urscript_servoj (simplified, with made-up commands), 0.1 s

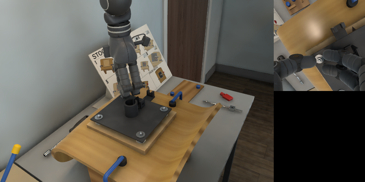R joints 6 128 -20 116 -62 28 20, 481 -696 244, -1 0 -100, -8 100 0, 11, tips 0 -17 158, 15 16 159, -15 16 160. Torso joints 599. Base. Camera 601 -107 625, -21 -81 -54, -95 29 -7
servoj([0.1050, 2.2279, -0.3521, 2.0281, -1.0767, 0.4847, 0.3496])
rq_move(237)
set_thumb([0.000, -0.017, 0.158])
set_index([0.015, 0.016, 0.159])
set_middle([-0.015, 0.016, 0.160])
set_torso([0.599])
set_base([0.000, 0.000, 0.0000])

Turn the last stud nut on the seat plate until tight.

servoj([0.0757, 2.2628, -0.3779, 2.0270, -1.0126, 0.4938, -0.0677])
set_index([0.015, 0.015, 0.159])
set_torso([0.600])
set_base([0.000, 0.000, 0.0004])
